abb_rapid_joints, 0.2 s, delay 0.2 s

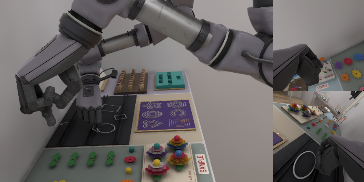R joints -3 18 79 56 -79 -97, 331 -303 23, 0 -1 -100, 8 100 -1, 0, tips 15 39 108, 21 50 109, 5 43 66, -12 41 58, -27 38 53. L joints -10 4 132 3 -85 3, 394 281 283, 0 0 -100, -100 0 0, 0, tips 21 -44 80, 20 -47 125, 5 -44 74, -11 -40 66, -27 -37 59. Torso joints 742. Base. Camera 315 870 500, -9 -95 -30, -99 12 -7
T_ROB_R: MoveAbsJ [-2.7,18.2,79.4,56.0,-78.9,-97.1], vmax, fine, tool0;
T_ROB_R: g_MoveTo 0.0;
T_ROB_R: Set_thumb [15.1,39.5,107.7];
T_ROB_R: Set_index [21.1,49.7,108.8];
T_ROB_R: Set_middle [5.0,43.4,66.1];
T_ROB_R: Set_ring [-11.5,40.5,58.2];
T_ROB_R: Set_little [-27.3,38.5,53.5];
T_ROB_L: MoveAbsJ [-10.1,3.9,132.3,2.7,-85.2,2.7], vmax, fine, tool0;
T_ROB_L: g_MoveTo 0.0;
T_ROB_L: Set_thumb [20.6,-44.0,80.2];
T_ROB_L: Set_index [20.4,-47.0,124.5];
T_ROB_L: Set_middle [5.0,-43.8,74.3];
T_ROB_L: Set_ring [-11.3,-39.9,66.4];
T_ROB_L: Set_little [-27.0,-37.4,59.2];
Set_torso [742.4];
Set_base [0.0,0.0,0.0];

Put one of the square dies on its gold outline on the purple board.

T_ROB_R: MoveAbsJ [-6.9,20.2,84.1,58.4,-70.4,-84.7], vmax, fine, tool0;
T_ROB_R: Set_thumb [16.1,42.4,105.7];
T_ROB_R: Set_index [21.2,46.8,106.8];
T_ROB_R: Set_middle [5.0,43.4,63.6];
T_ROB_R: Set_ring [-11.4,41.0,57.1];
T_ROB_R: Set_little [-27.4,39.6,51.5];
T_ROB_L: Set_thumb [20.5,-44.1,80.3];
T_ROB_L: Set_index [20.3,-47.5,124.3];
T_ROB_L: Set_middle [5.0,-43.8,74.2];
T_ROB_L: Set_ring [-11.2,-39.9,66.3];
T_ROB_L: Set_little [-26.9,-37.4,59.1];
Set_base [-0.1,0.0,0.0];
